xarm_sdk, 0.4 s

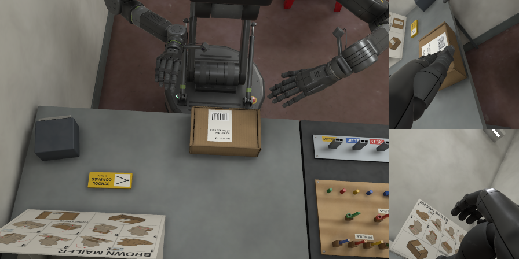R 408 -179 891, 94 -8 -34, 34 -2 94, 66, tips 14 6 124, 21 87 125, 4 88 125, -12 88 122, -27 88 109. L 404 228 898, 0 3 -100, -18 98 3, 28, tips 55 -104 74, 27 -141 100, 4 -152 103, -18 -144 97, -39 -120 88. Base. Camera 1014 -108 1920, -41 1 -91, -4 100 3
right.set_servo_cartesian([408.0, -178.8, 891.1, 109.8, 0.3, 85.2])
right.set_gripper_position(583)
right.move_thumb(14.5, 6.2, 124.3)
right.move_index(20.6, 86.6, 125.3)
right.move_middle(3.6, 87.5, 125.0)
right.move_ring(-12.3, 87.7, 121.8)
right.move_little(-27.1, 88.4, 109.4)
left.set_servo_cartesian([403.8, 227.8, 897.7, 178.4, 0.2, -169.8])
left.set_gripper_position(248)
left.move_thumb(55.5, -103.8, 73.9)
left.move_index(26.9, -141.3, 99.8)
left.move_middle(4.4, -152.3, 103.1)
left.move_ring(-17.7, -144.4, 97.3)
left.move_little(-39.2, -120.5, 88.4)
base.move(0.0, 0.0, 0.0)

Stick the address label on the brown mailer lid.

right.set_servo_cartesian([408.0, -178.8, 890.9, 109.8, 0.3, 85.2])
right.set_gripper_position(579)
right.move_thumb(14.6, 6.3, 124.3)
right.move_index(20.6, 86.8, 125.3)
right.move_middle(3.6, 87.7, 125.0)
right.move_ring(-12.2, 87.3, 121.5)
right.move_little(-27.4, 90.1, 109.7)
left.set_servo_cartesian([400.7, 236.1, 901.9, 178.1, -0.1, -169.8])
left.set_gripper_position(252)
left.move_thumb(55.7, -103.9, 74.6)
left.move_index(27.1, -144.0, 96.1)
left.move_middle(4.3, -152.8, 102.2)
left.move_ring(-17.8, -144.2, 97.7)
left.move_little(-39.7, -122.9, 84.9)
base.move(0.0, 0.1, 0.0)
